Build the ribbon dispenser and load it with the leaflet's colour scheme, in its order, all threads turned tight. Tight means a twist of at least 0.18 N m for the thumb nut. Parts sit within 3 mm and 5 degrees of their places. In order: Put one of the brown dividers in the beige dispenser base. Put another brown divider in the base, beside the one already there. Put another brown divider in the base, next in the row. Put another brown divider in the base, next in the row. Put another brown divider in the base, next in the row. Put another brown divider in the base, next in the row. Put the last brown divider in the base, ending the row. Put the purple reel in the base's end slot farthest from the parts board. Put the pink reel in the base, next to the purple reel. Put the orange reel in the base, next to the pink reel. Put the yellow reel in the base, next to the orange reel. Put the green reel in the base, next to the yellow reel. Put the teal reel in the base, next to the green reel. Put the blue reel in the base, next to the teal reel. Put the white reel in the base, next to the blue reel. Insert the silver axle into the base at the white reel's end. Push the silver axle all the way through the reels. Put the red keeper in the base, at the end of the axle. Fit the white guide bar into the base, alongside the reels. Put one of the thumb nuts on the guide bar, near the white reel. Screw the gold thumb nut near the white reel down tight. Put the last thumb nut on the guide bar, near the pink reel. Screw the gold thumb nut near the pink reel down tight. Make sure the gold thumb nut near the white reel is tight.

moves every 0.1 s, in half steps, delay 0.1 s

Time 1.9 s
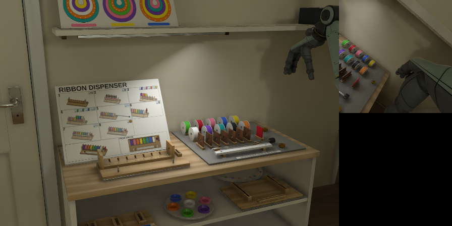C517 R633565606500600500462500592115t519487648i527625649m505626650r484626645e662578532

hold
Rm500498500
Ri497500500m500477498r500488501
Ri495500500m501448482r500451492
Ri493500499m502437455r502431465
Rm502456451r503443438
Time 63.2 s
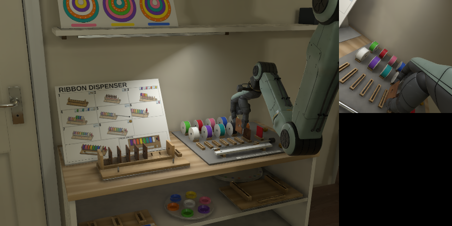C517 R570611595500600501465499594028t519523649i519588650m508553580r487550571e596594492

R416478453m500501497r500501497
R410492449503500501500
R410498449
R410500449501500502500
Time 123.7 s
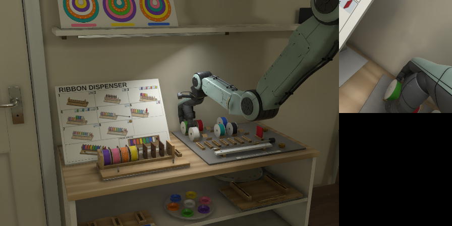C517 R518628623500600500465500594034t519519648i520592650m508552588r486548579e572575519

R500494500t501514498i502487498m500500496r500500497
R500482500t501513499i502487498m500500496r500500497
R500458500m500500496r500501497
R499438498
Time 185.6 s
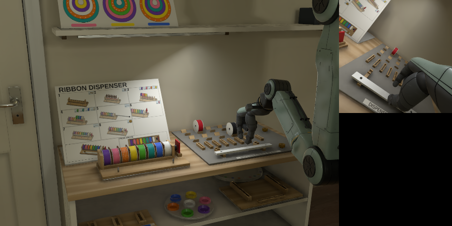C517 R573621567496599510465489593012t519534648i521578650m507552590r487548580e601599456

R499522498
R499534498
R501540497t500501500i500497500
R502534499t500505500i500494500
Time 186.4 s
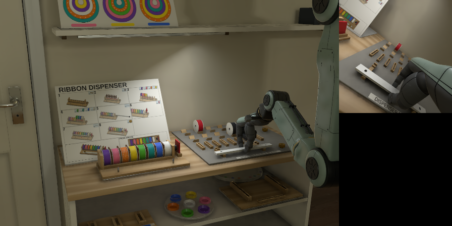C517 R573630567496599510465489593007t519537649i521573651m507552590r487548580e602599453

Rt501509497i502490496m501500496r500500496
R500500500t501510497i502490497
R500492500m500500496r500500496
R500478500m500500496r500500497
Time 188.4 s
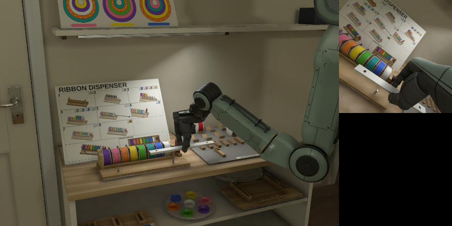C517 R506619540496599513466487593006t519538648i522572650m508554576r487551567e592598466

R405502459
R406506461
R416514466
R431520471
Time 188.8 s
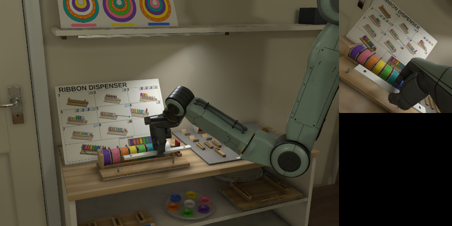C517 R486621532496599513465486593006t519538648i522572650m508554576r487551567e579596469

R459524482t502510497
R483524494
R497514499
R502504499501500502500
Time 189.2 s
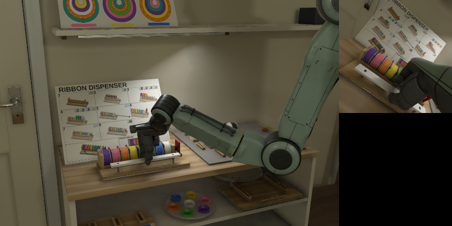C517 R480626530496599513465487593006t520538648i522572650m508554576r487551567e576595469

hold
R500500500
hold
R500502500500502500500
R500504500
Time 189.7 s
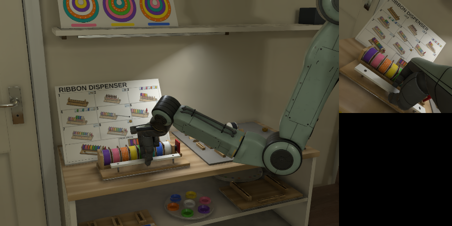C517 R480626530495599513466486593006t520538648i522572650m508554576r487551567e576596469

R500506500499502498500
R500510500
R500510500
R500510500
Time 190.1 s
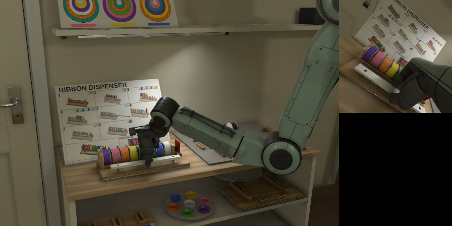C517 R480628529496599513467487593006t520538648i522572650m508554576r487551567e576595469

R500508500
R502508499
hold
R500502500
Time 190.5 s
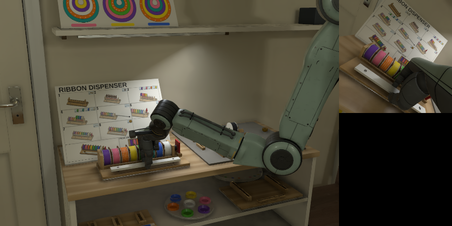C517 R480630529496599513467487593006t520538648i522572650m508554576r487551567e576596469

hold
hold
Rt501505499i500496499
Rt499500500i500500501
Rt500499500i500501500
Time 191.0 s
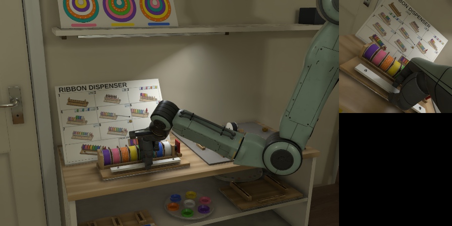C517 R480630529496599513467487593007t520537648i521572650m508554576r487551567e576596469

hold
Rt500499500i500500499
Rt500499500i500501500
Ri500502500
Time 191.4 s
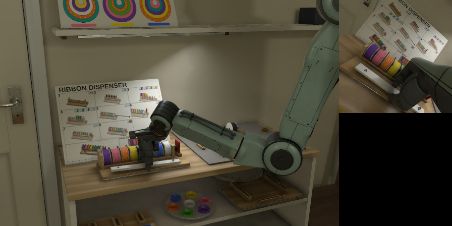C517 R480630529496599513467487593009t519536648i521574650m508554576r487551567e576596469

Ri499503500m500500502r500498504
R502494499t500497500i499504500m500499509r500497507
R502482499t500495500i499506500m500500507r500497508
R501462497t500496500m500500504r500499507
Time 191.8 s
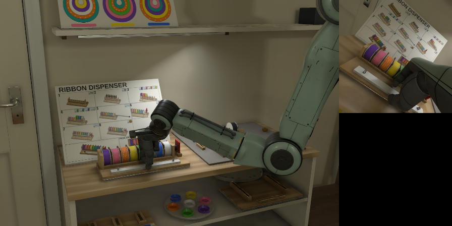C517 R480629529496599513467487593012t519534648i521578650m508553581r487549573e576596469

R500440494497498499500m500498505r500500505
R511436496496498500500m500498505
R527446504496498500500r500500502
R550464517m500501502
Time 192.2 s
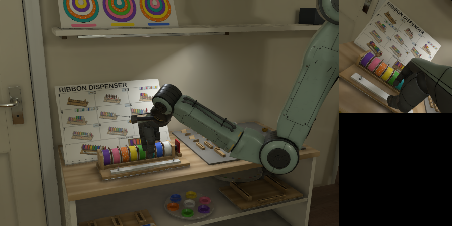C517 R482616529496599511466488593016t519531648i520581650m508551587r487548579e574595470

R575482529497500499500
R591494536497500499500m499501502
R597502540497500499500
R597506540
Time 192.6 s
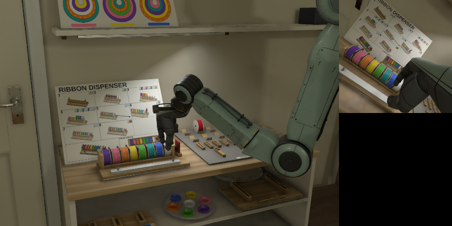C517 R499613535496600509465490593017t519531648i520582650m508552589r487548580e583597469

R596506538499500498500
R594506539
R594506539499502498500
R594506539
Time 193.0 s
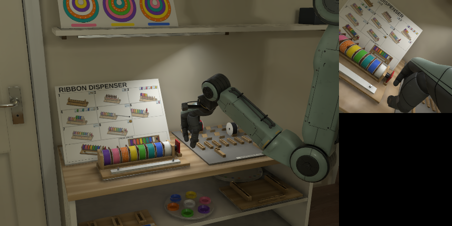C517 R523614545497600507465492593017t519531648i520582650m508552590r487548580e598599463

R596506538499500498500
R596506538
R596508538
R595506541499502498500
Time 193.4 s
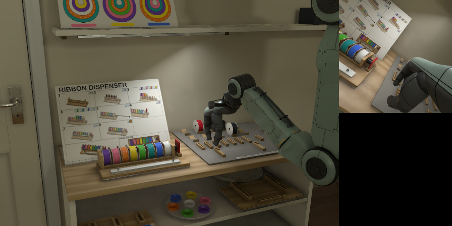C517 R545616553497600507464493593017t519531648i520582650m508552590r487548580e603599457

R594506539
R594506539499500498500
R594506539
R597506540
